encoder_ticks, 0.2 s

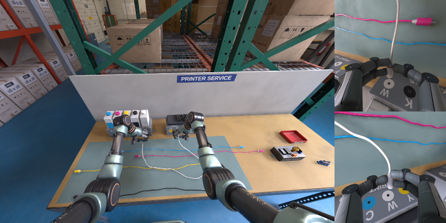R joints 31 -6 70 16 -92 -85, 604 -111 921, 12 35 -93, -2 93 36, 5, tips 0 -12 129, 12 7 130, -12 11 131. L joints 29 -3 75 18 -96 -85, 592 129 928, 11 -35 -93, 1 93 -36, 5, tips 0 13 129, 12 -7 130, -12 -12 131. Torso joints 819. Base. Camera 137 -5 1588, 75 -5 -66, -6 -100 0
2396,1985,2848,2227,996,1077,5,0,-12,129,12,7,130,-12,11,131,2373,2009,2902,2249,958,1079,5,0,13,129,12,-7,130,-12,-12,131,819,0,0,2048

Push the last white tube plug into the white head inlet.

2444,1993,2756,2236,1026,1082,0,0,5,118,12,-7,121,-12,-4,122,2448,2008,2756,2254,1007,1076,0,0,-4,118,12,7,122,-12,3,122,819,0,0,2048
